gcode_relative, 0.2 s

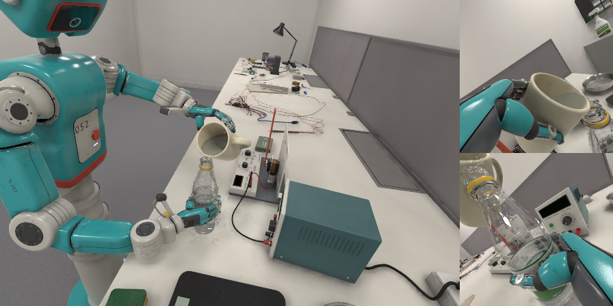R 402 -52 99, 8 100 -2, 100 -8 5, 52, tips 14 0 82, 13 63 82, 3 62 83, -8 63 80, -19 69 67. L 414 -6 247, 51 -42 -75, -83 -1 -55, 63, tips 9 8 81, 14 -70 81, 2 -69 83, -8 -68 81, -18 -69 67. Camera 483 -479 493, -6 85 -52, 99 12 8

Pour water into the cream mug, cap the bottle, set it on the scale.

T1 G91 G1 X0.0 Y0.0 Z0.0 A0.0 B0.0 C0.0 S37.1
T2 G91 G1 X-0.3 Y1.5 Z-0.5 A-3.8 B2.3 C0.4 S52.6
